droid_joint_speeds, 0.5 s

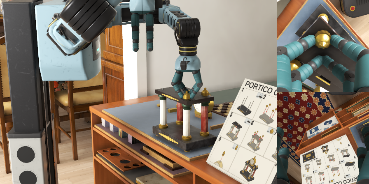R joints 129 72 -84 135 131 -110 -19, 268 -232 424, 0 0 -100, 0 100 0, 112, tips 19 -66 131, 19 66 131, -19 66 131, -19 -66 131. L joints 93 29 -98 107 -89 83 -117, 415 52 206, 0 0 -100, -96 27 0, 18, tips 19 17 130, 19 -17 130, -19 -6 130, -19 4 130. Torso joints 745. Base. Camera 276 -1463 603, -2 97 -25, 100 1 -2

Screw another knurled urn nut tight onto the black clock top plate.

[0.00, 0.00, 0.00, 0.00, 0.00, 0.00, 0.00, 0.00, 0.000, 0.000, 0.000, 0.000, 0.000, 0.000, 0.000, 0.000, 0.000, 0.000, 0.000, 0.000, 0.00, 0.00, 0.00, -0.02, 0.00, 0.01, -0.12, 0.97, 0.000, 0.000, 0.000, 0.000, 0.000, 0.000, 0.000, 0.000, 0.000, 0.000, 0.000, 0.000, 0.000, 0.000, 0.000, 0.000]
